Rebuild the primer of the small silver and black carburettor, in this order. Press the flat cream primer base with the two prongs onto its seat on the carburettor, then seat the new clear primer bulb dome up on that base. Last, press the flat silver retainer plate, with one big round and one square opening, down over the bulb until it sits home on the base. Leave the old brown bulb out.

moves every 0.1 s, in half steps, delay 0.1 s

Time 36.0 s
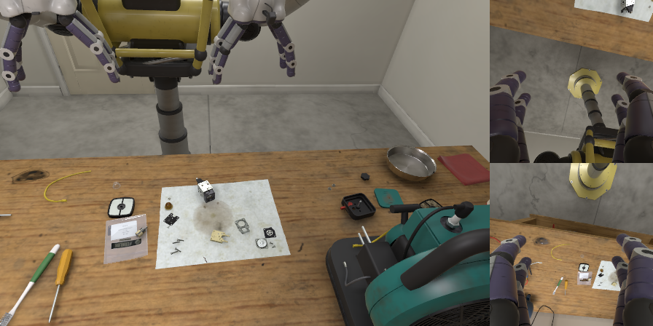C543 R389597431500600500595500530202t529383735i529616735m471616735r471384735e277534464 L511603465500600500405500470202t530617735i529383735m471383735r471617735e596518547

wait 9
L502500500t500499500i500501500m500501500r500499500
L512496502t500488500i500512500m500512500r500488500
L520494501
L516496501t500490500i500511500m500511500r500489500
Lt500494500i500511500m500511500r500489500
Lt500495500i500511500m500511500r500489500
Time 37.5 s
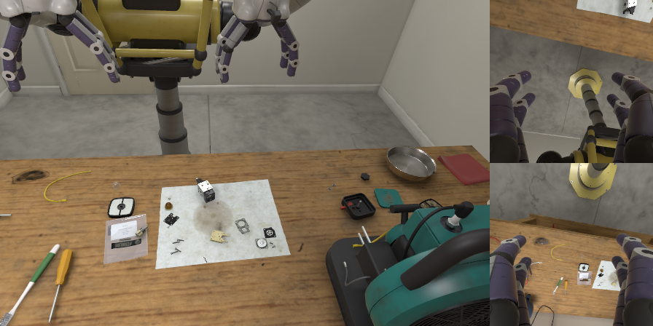C543 R389597432500600500595500530202t529383735i529616735m471616735r471384735e277534464 L514602466500600500405500470183t530604735i529396735m471396735r471604735e598519549

Lt500494500i500511500m500511500r500489500
Lt500493500i500511500m500511500r500489500
Lt500492500i500511500m500511500r500489500
L502500500t500492500i500511500m500511500r500489500
L504498501500498500500t500492500i500511500m500511500r500489500
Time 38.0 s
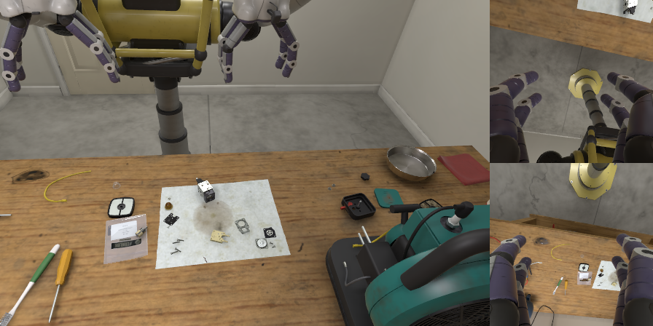C543 R389597432500600500595500530202t529383735i529616735m471616735r471384735e277534464 L514602466500600500405500470154t530593735i529413735m471413735r471586735e597519549

L508498501t500491500i500511500m500511500r500489500
L510496502500496500500t500491500i500512500m500512500r500489500
L514496502498494500500t500491500i500512500m500512500r500488500
L518494501498492500500t500491500i500512500m500512500r500488500
L522494502498492502500t500490500i500512500m500512500r500488500
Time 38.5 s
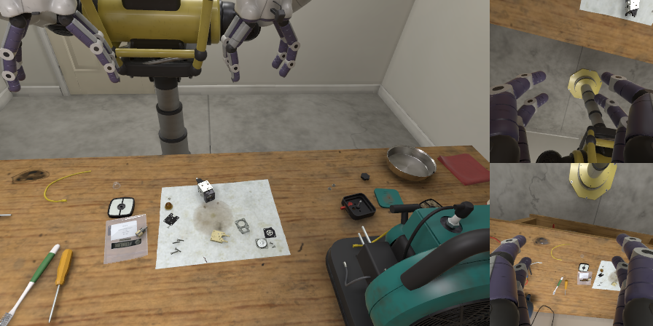C543 R389597431500600500595500530202t529383735i529616735m471616735r471384735e277534464 L516601466500600500406500467123t530579735i529431735m471431735r471569735e599520550

L524494502498492502500t500490500i500512500m500512500r500488500e508504522
L526494504498490500500t500490500i500512500m500512500r500488500e508502526
L528492505498490500500t500489500i500512494m500512494r500488495e508504526
L530492505498488500500t500488499i500512486m500512486r500488486e510508526
L534492504498488500500t500488500i500513479m500513479r500487479e511508528
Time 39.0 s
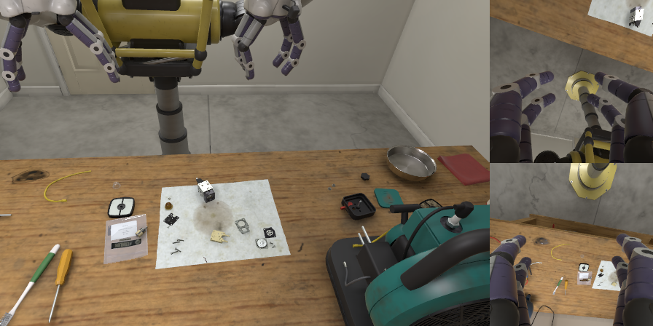C543 R388597432500600500595500530202t529383735i529616735m471616735r471384735e277534464 L522599467498600498409498459088t530563735i529450733m471450733r471550734e602522556

L535492506498486500500t500488496i500511482m500511482r500489482e513510531
L537492509498486502500t500488489i500509490m500509490r500490490e515512533
L539494509498484502500t500489484i500503497m500503497r500497497e514514535
L539494509498484502500t500488481i500503499m500503499r500497499e515516533
L541496511498484502500t500490487e515518533
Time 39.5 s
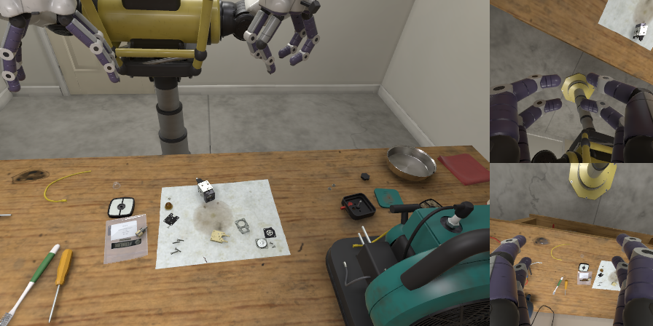C543 R389597431500600500595500530202t529383735i529616735m471616735r471384735e277534464 L532597468496600495415494448050t529542724i529467711m471467711r471533711e606526565

L543494512498484502500t500493497r500498499e516520535
L544496514500482502500t500501506i500509497m500509497r500491497e516522535
L542498513500482502500t500504503i500501500m500501500r500499500e516524535
L542500513499482504500t500498496i500499501m500499501e516526535
L542500513499482504500e518528536
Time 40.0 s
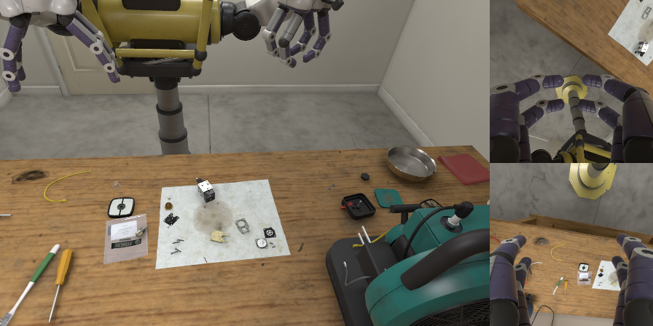C543 R389597432500600500595500530202t529383735i529616735m471616735r471384735e277534464 L542596471493599492424490436037t529535717i529473709m471473709r471527709e612533574

L544502516499482504500t500496496e517530533
L542506515499480504500r500501500e517532533
L540508515499480504500e517536531
L538508515501482506500e518536527
L536510514501484506500e516538525
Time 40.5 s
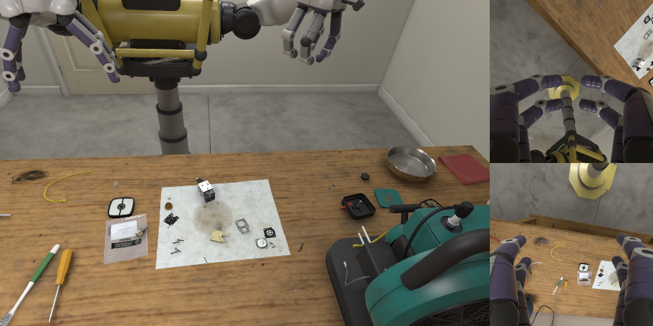C543 R389597432500600500595500530202t529383735i529616735m471616735r471384735e277534464 L553597475488599489437484424036t529531711i529469711m471469711r471531711e618544584

L534512514501482506500e516540523
L532516514501482506500e515542521
L529516511503484507500e515542517
L527520511503484507500e514542513
L525522508503484507500e514544511
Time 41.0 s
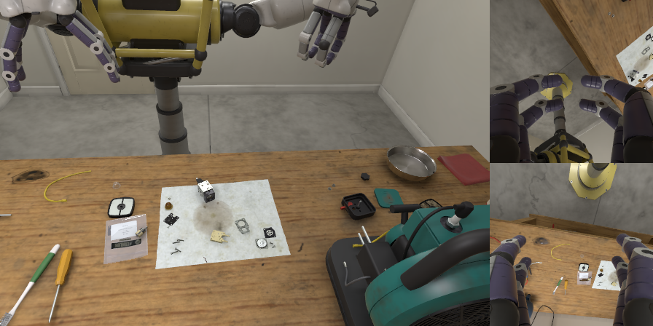C543 R389597432500600500595500530202t529383735i529616735m471616735r471384735e277534464 L562600478482597487452480415036t529531711i529469711m471469711r471531711e623558590

L521522508503486509500e513546506
L515522505505486509500
L514524502505488509500
L510524502505488507500
L506524501505490507500e512544492
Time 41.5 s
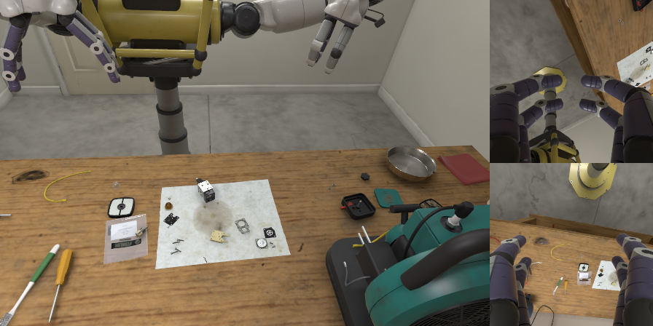C543 R389597431500600500595500530202t529383735i529616735m471616735r471384735e277534464 L566606479475596486465478409036t529531711i529469711m471469711r471531711e628573591

L502524498505490507500e510544488
L499526494505490507500e511550482
L497526493507492507500e510546477
L495524493507492507500e509546471
L492524490505494505500e510552467
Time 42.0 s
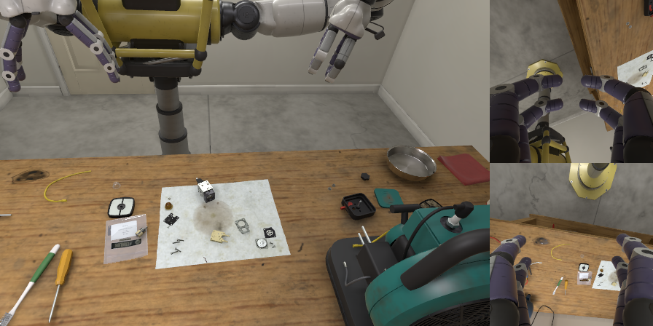C543 R389597432500600500595500530202t529383735i529616735m471616735r471384735e277534464 L566612478468594487476479405036t529531711i529469711m471469711r471531711e631586588

L488522488505494505500e509552461
L482522485505496505500e508552453
L480520484507496505500e507548450
L478518484508496503500e505548450
L479514482506496503500e503540448
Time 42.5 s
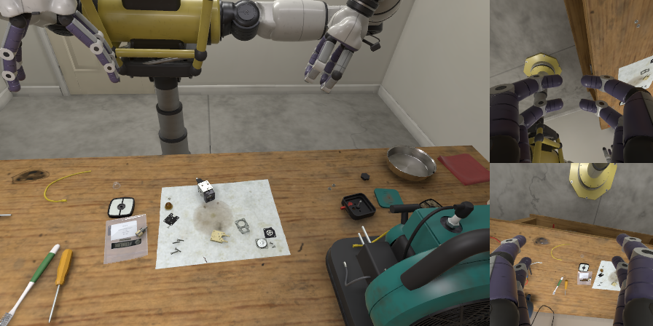C543 R388597432500600500595500530202t529383735i529616735m471616735r471384735e277534464 L563618475464593490482482403036t529531711i529469711m471469711r471531711e632597579

Re498498502 L475514481506498501500e501534447
L473512481506500501500e501528445
L469510478506500501500e500526443
L471508479506498501500e497520447
L473506481504498499500e496514451
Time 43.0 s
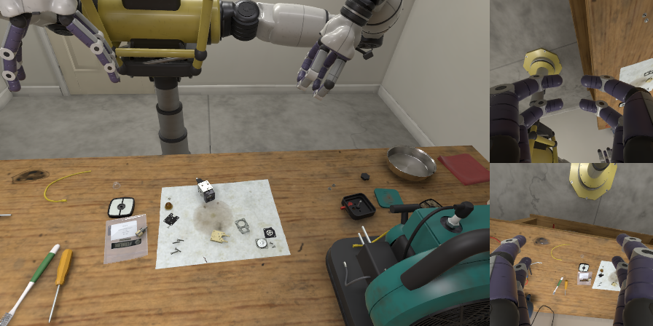C543 R389597432500600500595500530202t529383735i529616735m471616735r471384735e277533464 L556621470462592494485487402036t529531711i529469711m471469711r471531711e632605566

L471504483504500499500e494508450
L469504480504500499500e493506448
L471504481505500497500e492502450
L471502483503500496500e492504452
L473498483503500496500e493498458
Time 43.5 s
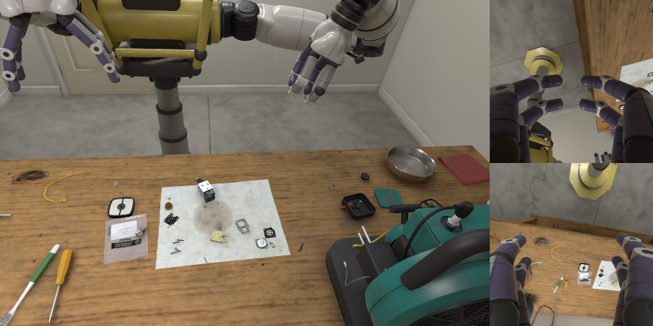C543 R389597432500600500595500530202t529383735i529616735m471616735r471384735e277533464 L549622466464593498486492401036t529531711i529469711m471469711r471531711e631607553

L472498485503500496500e493496460
L474496485503500496500e491490460
L474496487503500494500e492492462
L474496485503500494500e491492460
L476498488501498494500e490492464
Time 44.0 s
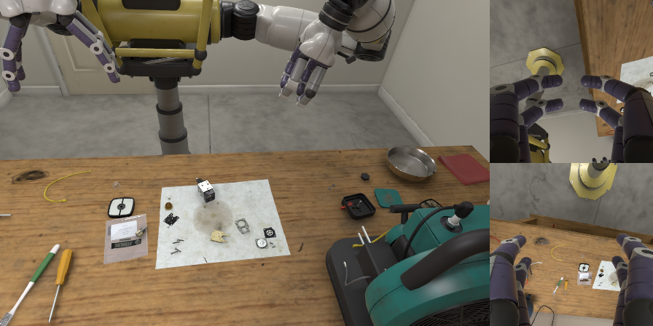C543 R389597431500600500595500530202t529383735i529616735m471616735r471384735e277533464 L542622462468595500486496401036t529531711i529469711m471469711r471531711e628606541

L478496488501498494500e491488468
L479494490501500494500e493486472
L479494490501500496500e491486470
L481494491501500496500e491486472
L483496493501500494500e490490474
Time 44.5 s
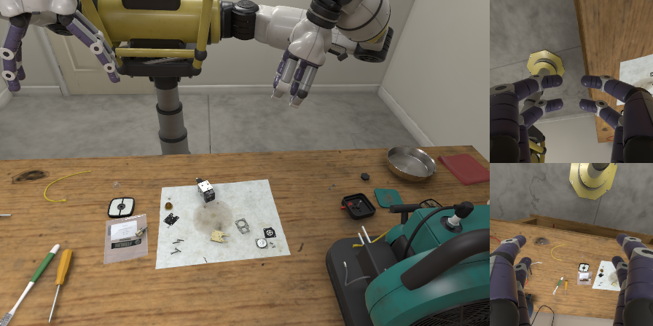C543 R389597431500600500595500530202t529383735i529616735m471616735r471384735e277533464 L536621459474596502487498401036t529531711i529469711m471469711r471531711e625603532

Re498494502 L483494491e492484476
L485496493501500496500e493486483
L489496494501498496500e493490483
L489494494499498496500e493486484
L491496494499500496500
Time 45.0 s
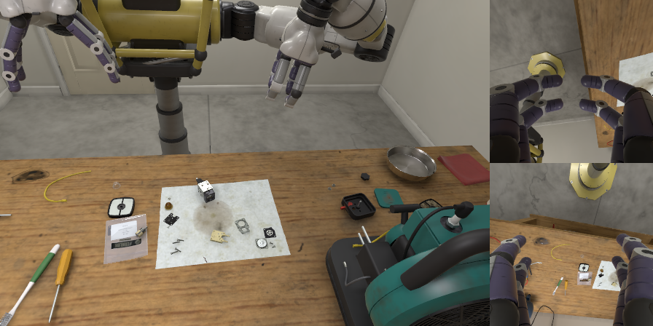C543 R389597431500600500595500530202t529383735i529616735m471616735r471384735e277533464 L533620457478598503487500401036t529531711i529469711m471469711r471531711e623600526

L492496497501500496500
L492498497
L492498497500500498500
L496498499498500498500e498492498
L498498500e500488502
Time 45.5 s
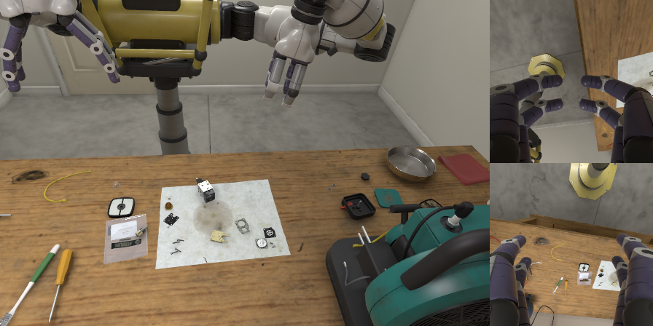C543 R389597431500600500595500530202t529383735i529616735m471616735r471384735e277533464 L531619456481598503487500401036t529531711i529469711m471469711r471531711e621598522

L498500500e500492502
L498498500500500500500e500496500
L500500500e500500500
Le500500500
hold
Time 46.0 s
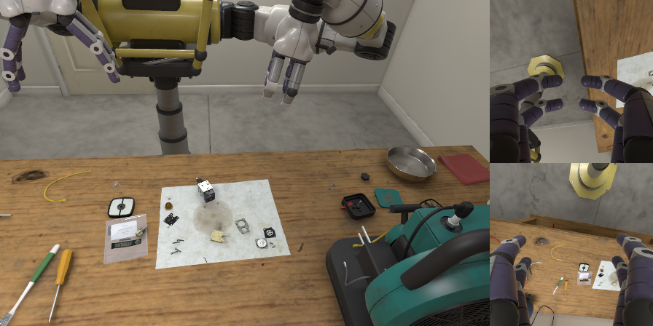C543 R389597431500600500595500530202t529383735i529616735m471616735r471384735e277533464 L530618456482598502488500401036t529531711i529469711m471469711r471531711e621596522

L500500498
R498500500 L491504480e494488489
R494500499 L480508454500500498500e486472473
R486500498 L463514420501502496500e470452448
R480502497 L451516398499502496500e459448432
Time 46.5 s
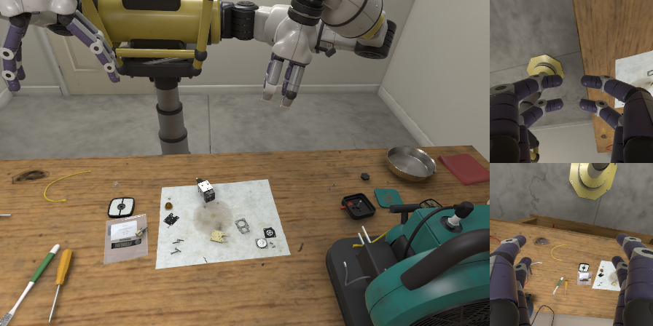C543 R388597432500600500595500530202t529383735i529616735m471616735r471384735e277533464 L529619452482598503488500401036t529531711i529469711m471469711r471531711e620594519

R474502497 L448518389497502493500e451464420
R472500497 L447518385495502495500e443468417
R468500496 L447520383493502495500e442464425
R464500496 L445518383491500494500e438468426
R464500498 L447518385491500494500e432482423
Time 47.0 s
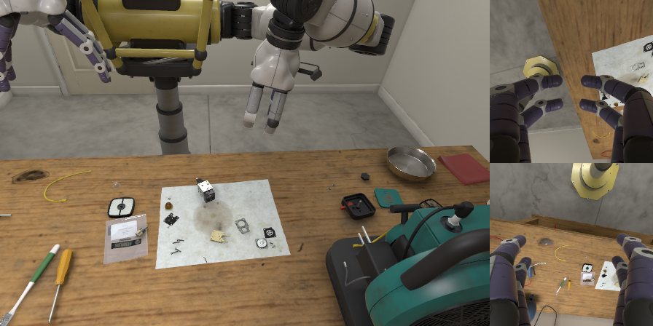C543 R382597431500600500595500530202t529383735i529616735m471616735r471384735e271535466 L516624425487599505485503401036t529531711i529469711m471469711r471531711e605583498

R464500498 L447520385491502494500e428488424
R468500498 L447522383491502494500
R468502496 L447522385491500494500
R472500497 L447526387491500494500
R476500498 L447532385491502492500
